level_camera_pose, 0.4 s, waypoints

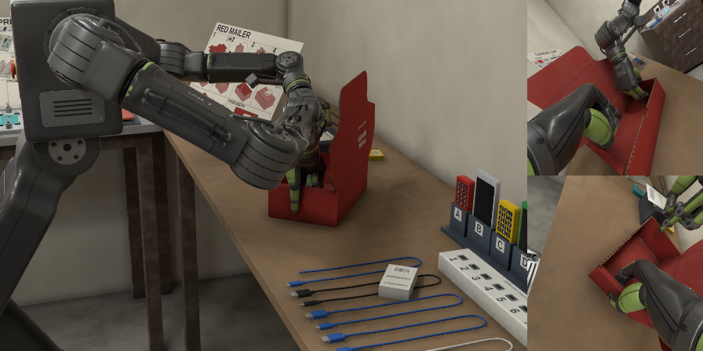R 65 639 1527, -4 97 -23, 15 23 96, 4, tips 19 37 123, 22 57 124, 6 55 124, -10 44 56, -22 42 51. L 95 556 1678, 11 92 -39, -27 40 88, 0, tips 21 -44 80, 17 -48 124, 6 -44 75, -10 -40 66, -22 -39 59. Base. Camera 1471, 0 35 94, 100 1 0
R516660632496597477515523596004t500500500i500500500m500500500r500500500l500500500 L524639669511592461473540588000t500500500i500500500m500500500r500500500l500500500 B500500500

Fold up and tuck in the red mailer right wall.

R516663632496597476516524596000t503537479i499485493m498482489 Lm500501500
